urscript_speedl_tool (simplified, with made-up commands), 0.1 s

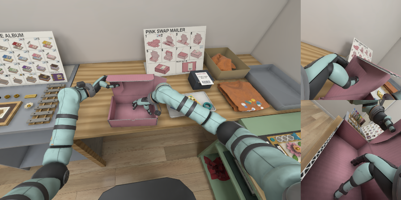R -35 557 374, -4 100 2, -94 -4 33, 81, tips 15 -11 103, 18 88 105, 4 89 105. L -149 404 431, 98 17 5, 5 0 -100, 2, tips 13 -24 103, 17 -39 103, 3 -40 102. Base. Head -8 43. Camera 1349, 2 78 63, 100 -2 0

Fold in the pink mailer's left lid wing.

right: speedl(in_tool([0.000, 0.000, 0.000, 0.00, 0.00, 0.00]), a=5)
right: rq_move(0)
right: set_thumb([0.000, 0.000, 0.000])
right: set_index([0.000, 0.000, 0.000])
right: set_middle([0.000, 0.000, 0.000])
left: speedl(in_tool([-0.002, 0.004, -0.009, 0.00, 0.00, 0.00]), a=5)
left: rq_move(255)
left: set_thumb([-0.006, 0.032, 0.030])
left: set_index([0.003, -0.030, 0.026])
left: set_middle([-0.002, -0.014, 0.011])
set_base([0.000, 0.000, 0.00])
set_head([0.00, 0.00])
